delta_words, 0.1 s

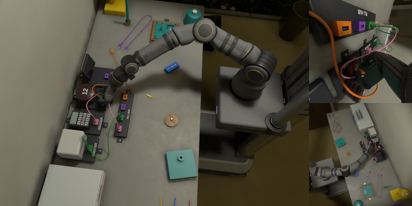R -202 1006 521, -72 66 19, -9 18 -98, 1, tips 14 29 90, 15 48 92, 5 38 53. Base. Camera 1047, 4 90 44, 100 -4 0

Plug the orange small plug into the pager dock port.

R left 1 down 1 tipaway 0 close 1t502509496i502490494m500500499 B500500500
